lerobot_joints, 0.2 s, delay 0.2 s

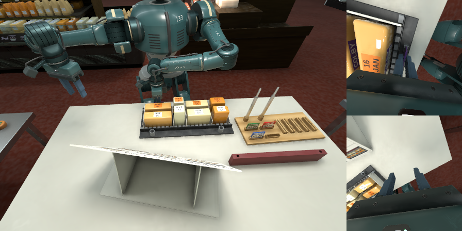R joints 110 95 -89 122 -80 109 -115, 300 -421 231, 0 1 -100, -60 -80 -1, 49. L joints 82 -5 -101 106 79 -83 7, 263 -101 47, 1 -1 -100, -96 26 -1, 8. Torso joints 417. Base. Camera 868 -210 595, -66 20 -73, 31 95 -2
{"right_j1.pos": 109.9, "right_j2.pos": 95.3, "right_j3.pos": -88.7, "right_j4.pos": 122.0, "right_j5.pos": -79.8, "right_j6.pos": 108.5, "right_j7.pos": -114.9, "right_grip.pos": 44, "left_j1.pos": 82.1, "left_j2.pos": -4.9, "left_j3.pos": -100.5, "left_j4.pos": 105.6, "left_j5.pos": 79.2, "left_j6.pos": -82.6, "left_j7.pos": 6.6, "left_grip.pos": 7, "t1.pos": 417.4, "forward.pos": 0.0, "left.pos": 0.0, "turn_left.pos": 0.0}

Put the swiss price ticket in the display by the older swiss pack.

{"right_j1.pos": 109.9, "right_j2.pos": 95.3, "right_j3.pos": -88.7, "right_j4.pos": 122.0, "right_j5.pos": -79.8, "right_j6.pos": 108.5, "right_j7.pos": -114.9, "right_grip.pos": 44, "left_j1.pos": 82.5, "left_j2.pos": -4.9, "left_j3.pos": -99.9, "left_j4.pos": 105.7, "left_j5.pos": 79.7, "left_j6.pos": -83.1, "left_j7.pos": 6.6, "left_grip.pos": 14, "t1.pos": 417.5, "forward.pos": 0.0, "left.pos": 0.0, "turn_left.pos": 0.0}
